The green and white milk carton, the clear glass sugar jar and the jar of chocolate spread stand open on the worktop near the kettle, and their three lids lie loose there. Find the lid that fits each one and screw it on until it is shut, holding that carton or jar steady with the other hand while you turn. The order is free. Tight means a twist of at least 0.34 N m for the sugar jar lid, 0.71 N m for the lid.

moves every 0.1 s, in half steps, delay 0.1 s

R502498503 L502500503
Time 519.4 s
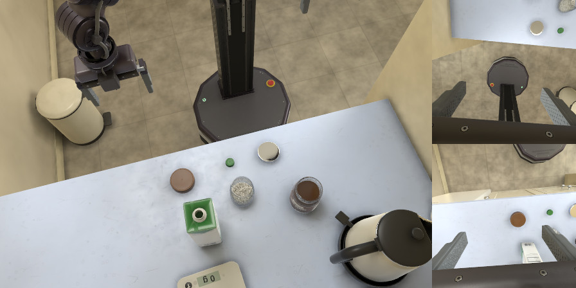C565 R438665355500600500597500523110e410585425 L551643392500600500403500477110e594571456

R507508508496488498500 L496516498498502501500
R515522510490468494500 L488540486498508501496
R521534513483450491500 L480566477496512500500
R526544517480438489500 L475582468494514501500
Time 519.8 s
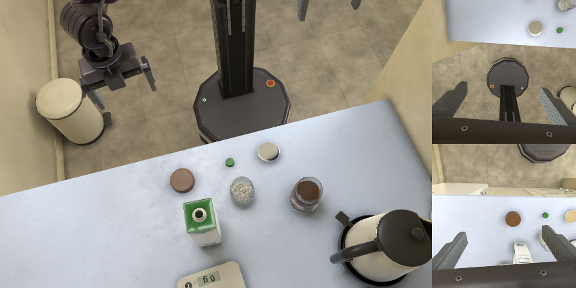C565 R440670356505600494590499544110e404588428 L548652388500600499402499482106e594575450

R530548520476432491500 L471590466494516501500e490534448
R530548520473430493500 L470592464494518501496e485538446
R531546521469430495500 L473592465494518501500e485546442
R533546520467432498500 L473594465494516501497e489560437
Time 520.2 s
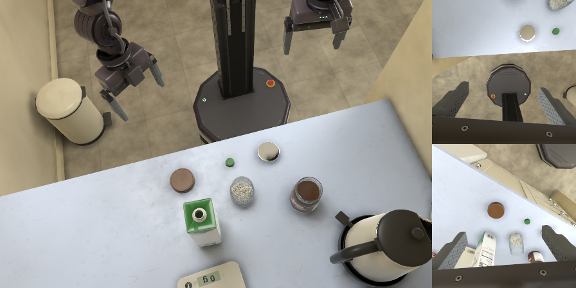C565 R446681360518596480555507583110e393599435 L541672380499600495400498495102e592583439

R533546518466434501500 L473592465492516502500e486564441
R530546515464434502500 L473592465492516502500
R529546511462434506500e468576525 L474592464493516500500
R532544507458436508500e484534521 L472592463493518500496e472568452
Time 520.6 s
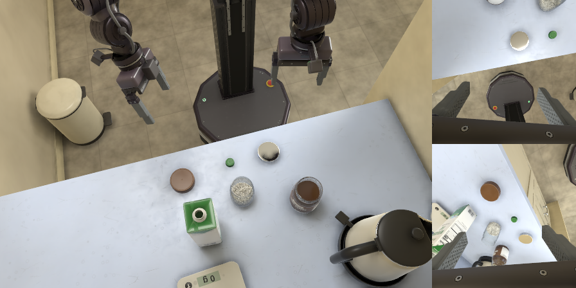C565 R453690362529590468514529595110e386612440 L536690372497600491400497505099e590593430

R532542503456440512500 L470590464493518500500
R532542500454440513497 L473592465493516500497
R533542493453442515500 L474592464491516501500e461572465
R531540486452444516500 L473592465493518500500e464580470
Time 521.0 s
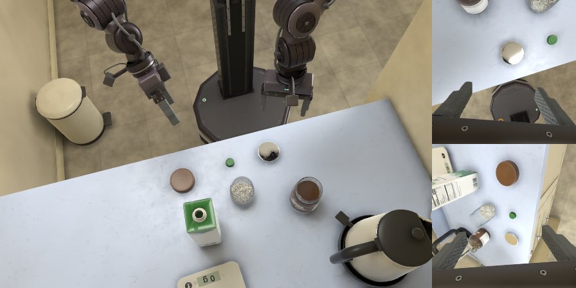C565 R460700361540580455470558576110e384615444 L529711364496599487402499518092e582607420

R531540482449446520500 L474582467493516500500e458572476
R533538476448450521496 L478568471494512501500e460556484
R533536474446452522500 L488544484496508500500e469536490
R535536473445454525500 L496516498
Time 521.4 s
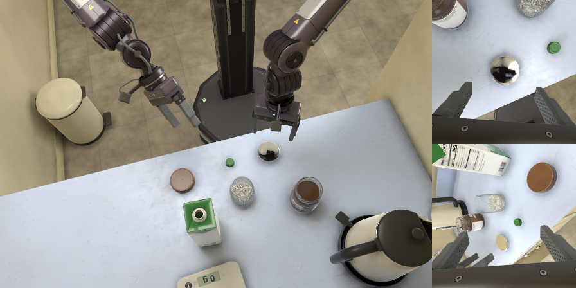C565 R468710355550565443435572525105e383630441 L523729356495599484404500529092e573623415

R535536473442458527500
R535534473440460528500
R536534470439462531500
R535534468440466532500
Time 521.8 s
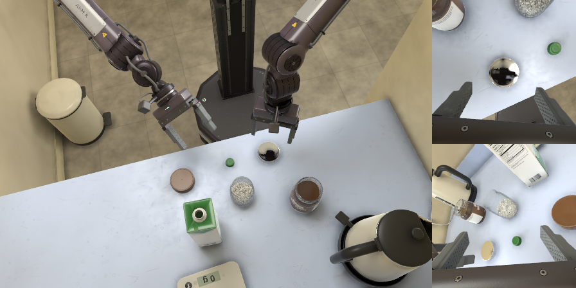C565 R476718348557549434422556473105e385653442 L523729357495598483404500529092e573623415

R533534469438468533500
R534534471437472534500
R532530475442476531500
R527524479451482526500
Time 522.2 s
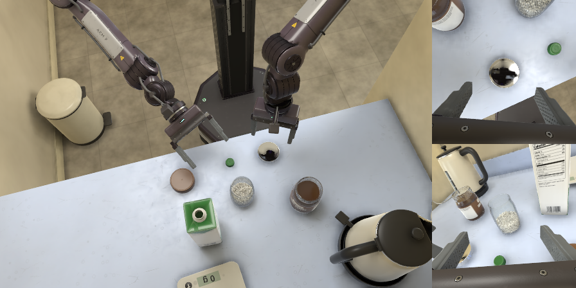C565 R483726341563532429422516439105e393670441 L523729356495598483404500529092e573623415

R516514488466490517500
R508504498486496508500
hold
hold
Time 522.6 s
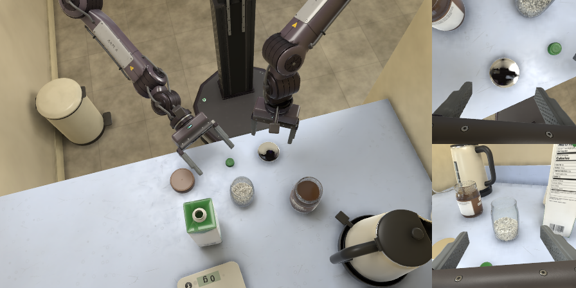C565 R485728339564526427425500434105e396674440 L523729356495598483404500529092e573623415

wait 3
R502496503 L503498505
hold
R500498504
hold
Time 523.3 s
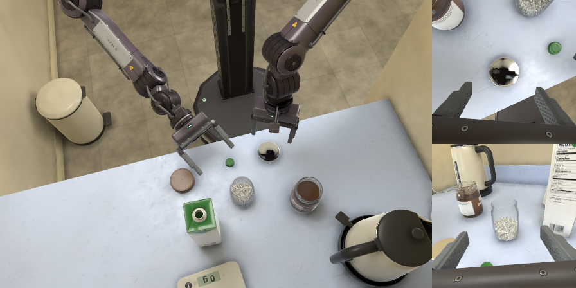C565 R485728339564526427425500434105e396673440 L523729357495598483404500529092e574623415

hold
R523522475 L501528497
R545544451 L498558492
R557546439 L497568490
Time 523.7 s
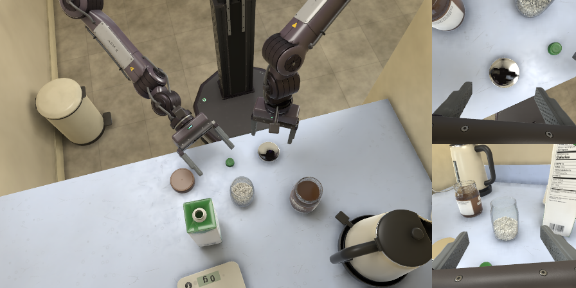C565 R486730337564526427425500434105e399676439 L523731356495598483404500529092e573625414

R554536441500500500497 L498562489500500500492e476564498
R551522448 L499546494
R545510453500500500492 L500532500
R536502466 L498524501
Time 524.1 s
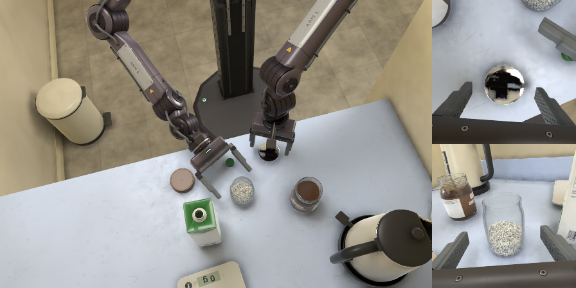C565 R498738324564526428425500434105e414686430 L522745354495599484404500529092e568637414

R525498476 L500522500498500501495
R514498488 L501512502
R505498497498500501492
hold
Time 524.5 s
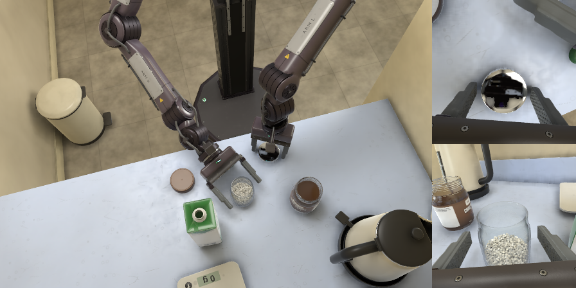C565 R504739317564526428425500434097e421688425 L522750353495598483404500530079e566640414

R501496502500502500492 L502498503500500500492
hold
R502498503500500500492 L502498503500500500492
hold
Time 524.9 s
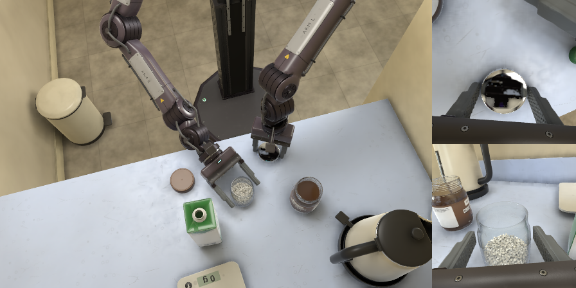C565 R504739317564525427425500434077e421688425 L522750353495598483404500530065e566641414

R500498504500500500492 L501498502500500500492
hold
R502498503500500500492
hold
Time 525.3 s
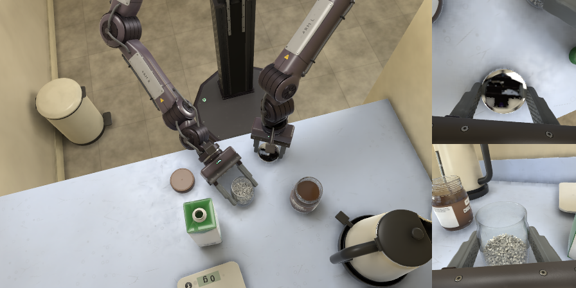C565 R504739317564525427425500434067e421688425 L522750353495598484404500530064e566641414

L502494503
L502474503
R501496502 L504448502
R501486502 L507424500
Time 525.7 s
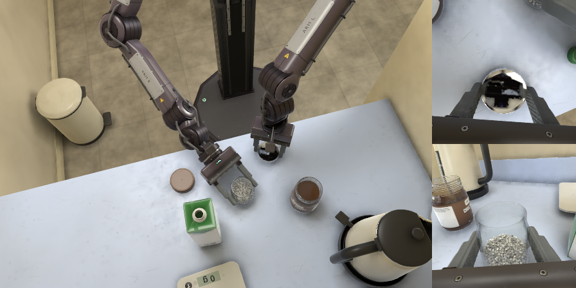C565 R504739317564526427425500434067e421688425 L522746353495598483404500530064e568637414

R504476507 L508410498500498500500
R521474527 L510406497
R536480551 L510410497500498500500
R550488566 L511420498500498500500e505456504
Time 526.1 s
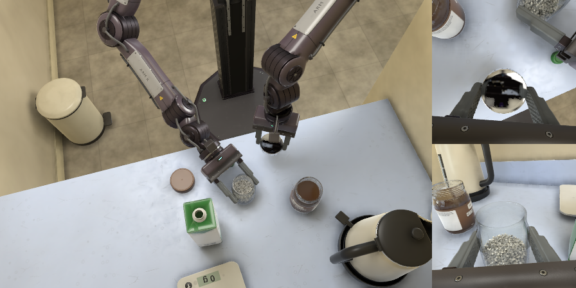C565 R506736319564526427425500434067e419687426 L523730352495598483404500529064e572628414

R556492572 L509438499500498500500e498464504
R558498575 L507464500
R557498574
R557500571
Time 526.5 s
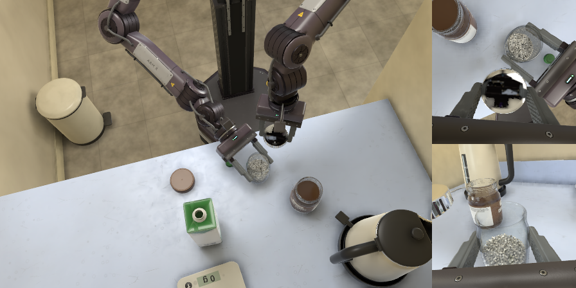C565 R517735334564526427425500434067e419690432 L525716351495598483404500528064e574620415

R554502568
R536508546
R515514521 L502500503
R504514507 L501514502
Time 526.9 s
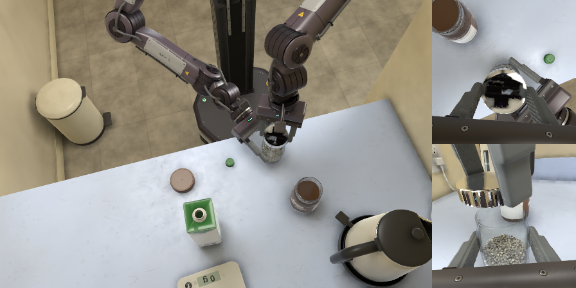C565 R527736348563526427425500434067e422694437 L525716351495598483404500528064e574620415

R499514503 L501528502
L501534502
L502530503
L503516505
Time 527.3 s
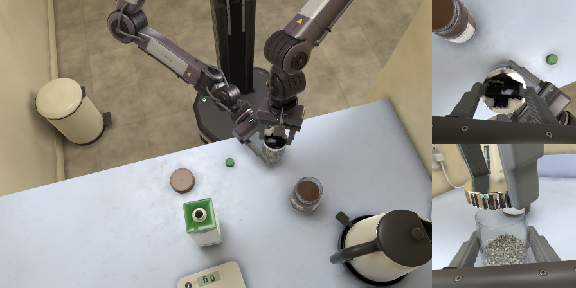C565 R527739348564526427425500434067e423695437 L525723350495598483404500528064e573624414

hold
hold
R501498502
L499500503
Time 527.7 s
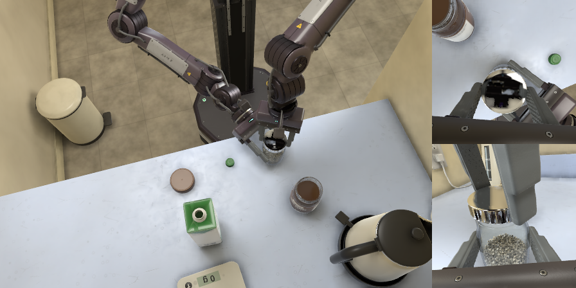C565 R527739348564526427425500434067e423695437 L525724351495598483404500528064e573625414

L499502505
L498504508
L498504508
L499506505
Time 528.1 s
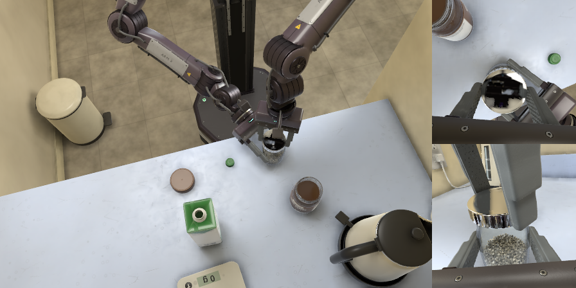C565 R527739348564526427425500434067e423695437 L524725351495598483404500528064e573625414

L500506504
L502508503
L502508503
L502498503
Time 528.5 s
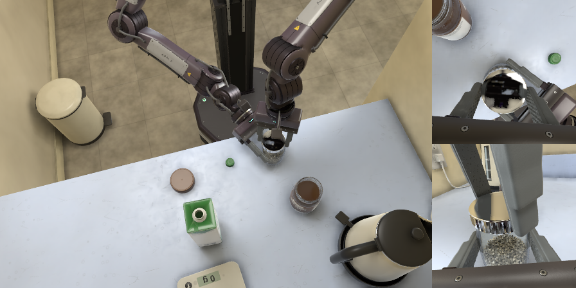C565 R527739348564525427425500434067e423695437 L524726351495598483404500527064e573626414

hold
hold
hold
hold
hold
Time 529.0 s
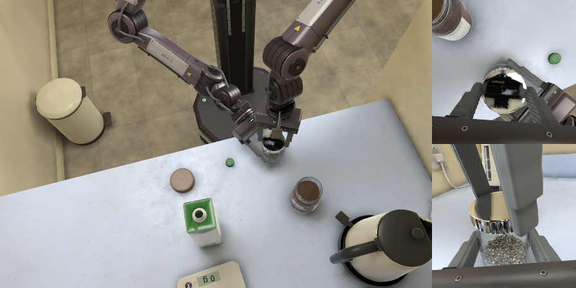C565 R527739348564525427425500434067e423695437 L524726351495598483404500528064e573626414

hold
L505496501
L507494500
L505494501
hold
L502500503
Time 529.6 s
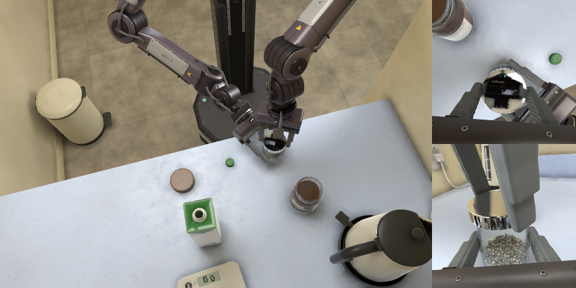C565 R527739348564526427425500434067e423695437 L524725351495598483404500528064e573626414

L502504503
L502508503
L500508504
L500506504
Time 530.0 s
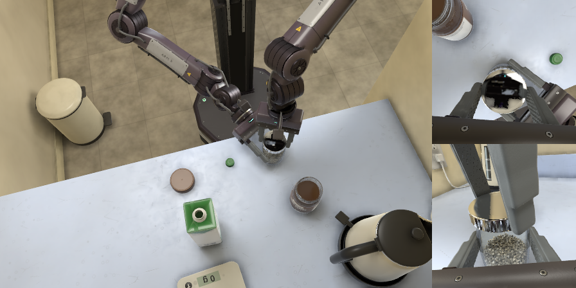C565 R527739348564526427425500434067e423695437 L525727351495598483404500528064e573627414

L502504503
L502502503
L502496503
R501496502
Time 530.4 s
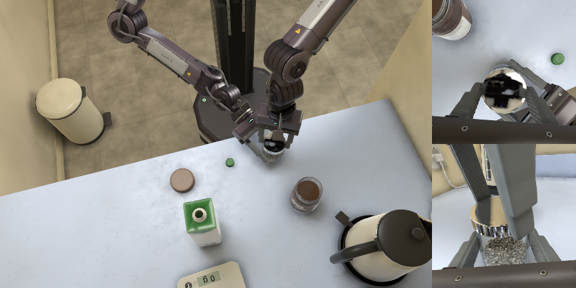C565 R527739348564526427425500434067e423695437 L525728351495598483404500527064e573627414

hold
hold
L502496503
hold
L502496503500500500513
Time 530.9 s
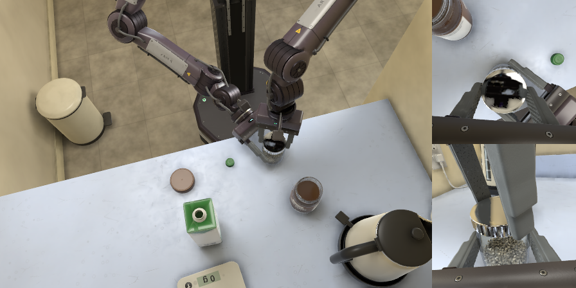C565 R527739348564526427425500434067e423695437 L525728351495598483404500527064e573627414

hold
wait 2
L500498504
hold
L502500503506496499500
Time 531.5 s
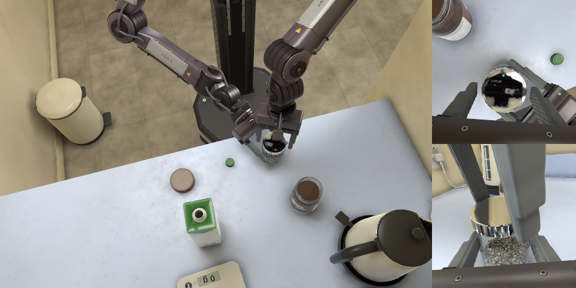C565 R527739348564526427425500434067e423695437 L524727351495598483404500527077e573627414

L502504503514488496500
L500504504520482495500
L500504504523478496500
L500500504517482497500
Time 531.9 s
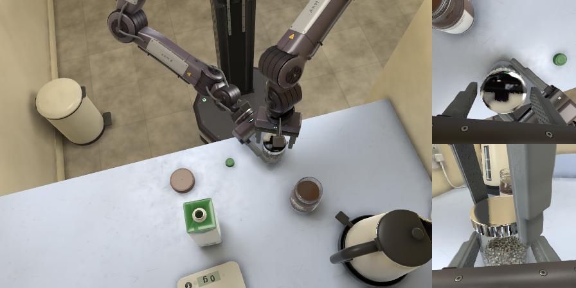C565 R527739348564526427425500434067e423695437 L524728351499600495402500518077e561631414

hold
hold
L506498506500500500500
hold
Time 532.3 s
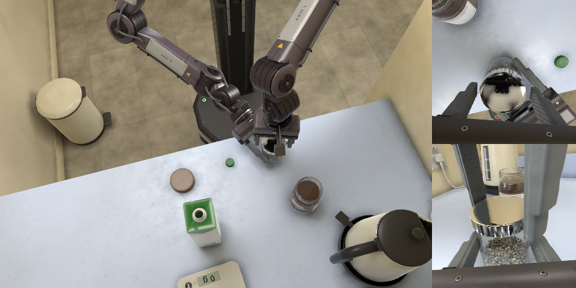C565 R527739348564526427425500434067e423695437 L524728351500600500401500512077e558633414

hold
L500498504500500500460
L501498506500500500460
L503498505500500500460
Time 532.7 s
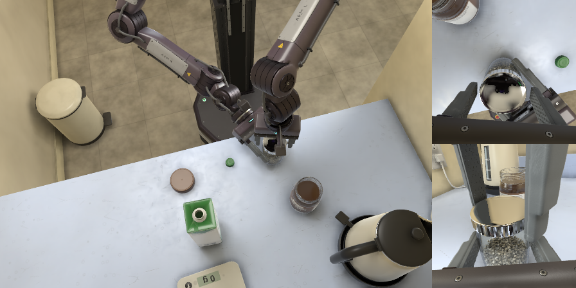C565 R527739348564526427425500434067e423695437 L524728351500600500401500512077e558633414

hold
L503498505500500500460
L501498506500500500490
L501500506500526500490
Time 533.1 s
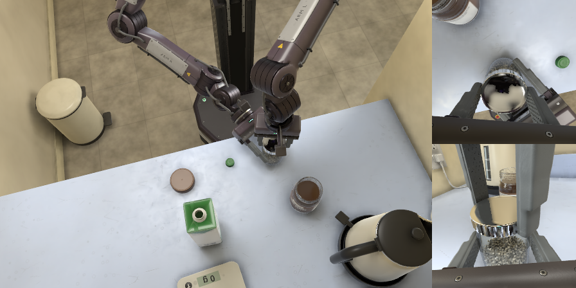C565 R527739348564526427425500434067e423695437 L524728351500600500401500512064e557633414

L501502506500570500490
L501502506500600500500e490500499
L501502506500610500500e492508502
L501502506500610500500e494510501
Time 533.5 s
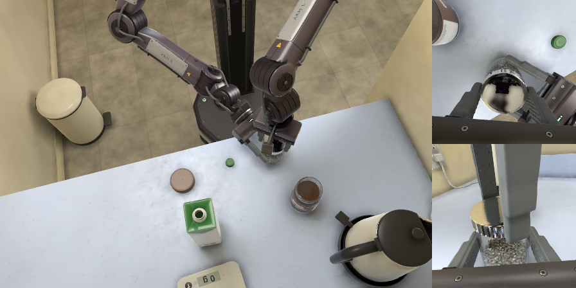C565 R527739348564526427425500434067e423695437 L524729351500600500422500562064e557632414

L501502506501612502500e493508500
L501502506501612502500e493508500
L501502506500610500500e493510504
L501502506500610500500e492508502
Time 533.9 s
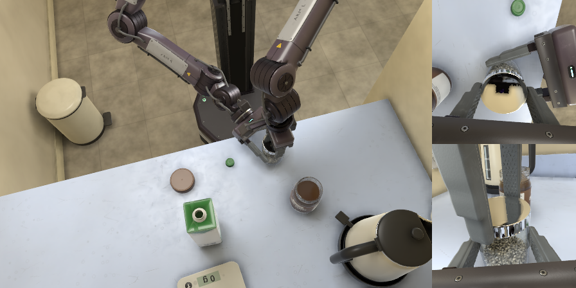C565 R527739348563526427425500434067e423695437 L524729351500600500484500599064e557632414

L501502506501612502500e493506504
L501502506501594502500
L501502506500564500500e492506502
L500502507500544500500
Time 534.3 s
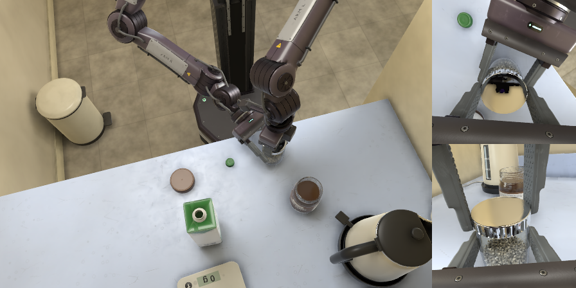C565 R527739348563526427425500434067e423695437 L524729351500600500558500581064e557631414

L501502506501538502500
L501502506501538502500e494510501
L501502506500536500500
L500502507500552500500e493514500
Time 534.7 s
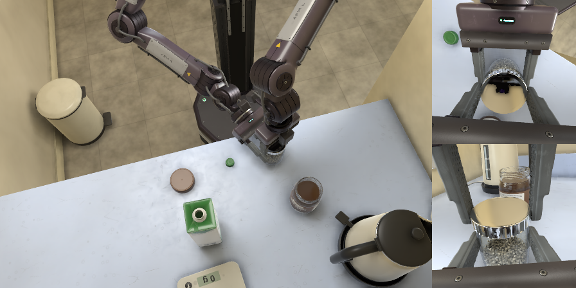C565 R527739348563526427425500434067e423695437 L524729351500600500583500556064e557631414

L501502506501584502500
L501502506501604502500e495506503
L501502506501610502500e493514500
L501502506500610500500e494514501
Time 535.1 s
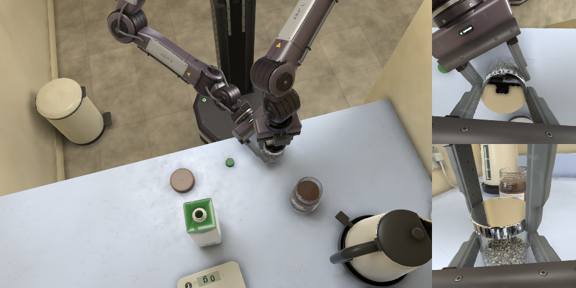C565 R527739348563526427425500434067e423695437 L524729351500600500600500495064e557632414

L501502506500610500500e493510500
L502502508503610501500e488508500
L502502508503610501500e488508500
L501502506500596500500e492506502
